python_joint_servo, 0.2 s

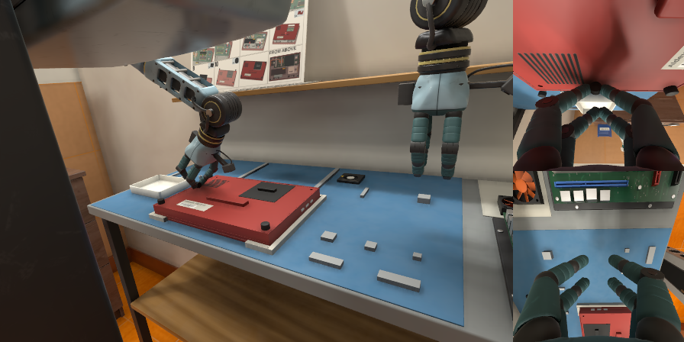R joints 100 61 -125 125 -102 65 65, 368 -228 927, 0 0 -100, -100 0 0, 26, tips 19 -21 131, 19 21 131, -19 21 131, -19 -21 131. L joints 78 43 -124 114 -123 95 -95, 334 298 858, 0 62 -78, -100 -1 0, 10, tips 18 9 130, 19 -17 131, -19 -4 130, -19 7 130. Torso joints 781. Base. Camera -114 -250 1073, 76 57 -30, 57 -81 -11
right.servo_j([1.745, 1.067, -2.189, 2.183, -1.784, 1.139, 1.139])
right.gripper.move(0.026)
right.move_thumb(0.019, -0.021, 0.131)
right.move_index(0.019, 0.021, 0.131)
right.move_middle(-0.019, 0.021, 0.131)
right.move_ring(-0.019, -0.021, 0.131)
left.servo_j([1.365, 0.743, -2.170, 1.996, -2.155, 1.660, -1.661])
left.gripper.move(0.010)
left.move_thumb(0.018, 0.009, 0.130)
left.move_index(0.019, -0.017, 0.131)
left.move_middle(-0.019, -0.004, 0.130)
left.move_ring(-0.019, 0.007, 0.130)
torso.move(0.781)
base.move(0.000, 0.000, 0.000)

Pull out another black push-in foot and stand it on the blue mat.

left.servo_j([1.375, 0.774, -2.171, 2.033, -2.157, 1.651, -1.663])
left.gripper.move(0.000)
left.move_thumb(0.018, -0.001, 0.126)
left.move_index(0.019, 0.003, 0.122)
left.move_middle(-0.019, 0.014, 0.120)
left.move_ring(-0.019, -0.010, 0.121)
